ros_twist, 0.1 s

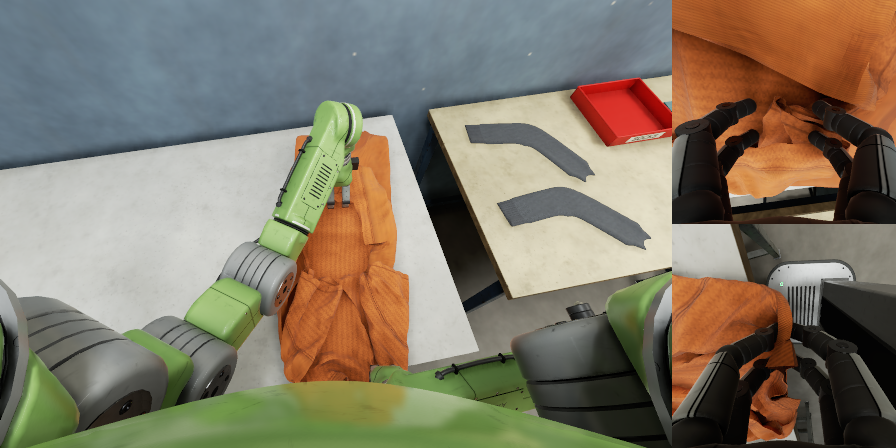R 83 -97 38, 8 0 -100, -100 0 -8, 0, tips 19 -6 148, 18 9 148, -18 9 149, -18 -8 148. L 538 -2 92, 8 1 -100, 99 8 8, 55, tips 18 35 146, 18 -36 146, -18 -35 147, -18 36 147. Base. Head 0 63. Camera 95 -1 773, 45 0 -89, 0 -100 0

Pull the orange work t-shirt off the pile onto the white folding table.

right_twist: {linear: {x: 0.000, y: 0.000, z: 0.000}, angular: {x: 0.00, y: 0.00, z: 0.00}}
right_gripper: {position: 0.000}
right_thumb: {thumb_x: 0.000, thumb_y: 0.000, thumb_z: 0.000}
right_index: {index_x: 0.000, index_y: 0.000, index_z: 0.000}
right_middle: {middle_x: 0.000, middle_y: 0.000, middle_z: 0.000}
right_ring: {ring_x: 0.000, ring_y: 0.000, ring_z: 0.000}
left_twist: {linear: {x: 0.002, y: -0.001, z: -0.019}, angular: {x: 0.00, y: 0.00, z: 0.00}}
left_gripper: {position: 0.056}
left_thumb: {thumb_x: 0.000, thumb_y: 0.000, thumb_z: 0.000}
left_index: {index_x: 0.000, index_y: 0.000, index_z: 0.000}
left_middle: {middle_x: 0.000, middle_y: 0.000, middle_z: 0.000}
left_ring: {ring_x: 0.000, ring_y: 0.000, ring_z: 0.000}
cmd_vel: {linear: {x: 0.000, y: 0.000}, angular: {z: 0.00}}
head: {pan: 0.00, tilt: 0.00}
